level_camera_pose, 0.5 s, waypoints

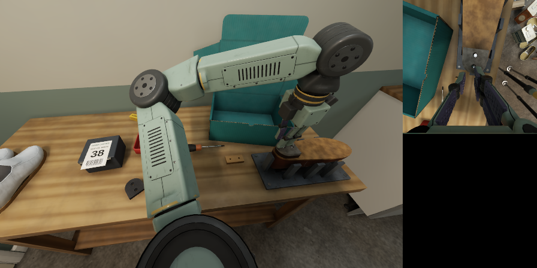R 247 325 296, 6 100 7, 23 5 -97, 18. Base. Head -4 46. Camera 500, 0 72 69, 100 0 0
R562581324506600507523505403018 B500500500 E500500

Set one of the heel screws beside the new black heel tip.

R565582323500600500510500401018 E499499
